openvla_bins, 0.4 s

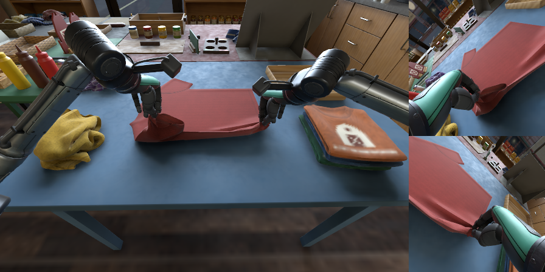R 179 -43 507, 1 70 71, -14 -71 69, 0, tips 16 44 122, 19 58 127, 3 53 125, -12 48 122, -28 50 109. L -129 -55 455, 1 71 71, -8 70 -71, 0, tips 10 -50 120, 18 -57 126, 3 -58 127, -12 -49 122, -28 -51 109. Base. Head 0 30. Camera 378, 0 -70 -71

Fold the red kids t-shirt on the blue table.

128 118 134 130 152 155 0 128 128 128 128 128 128 128 128 128 128 128 128 128 128 128 128 97 155 128 122 122 0 128 128 128 128 128 128 128 128 128 128 128 128 128 128 128 128 128 128 128 128
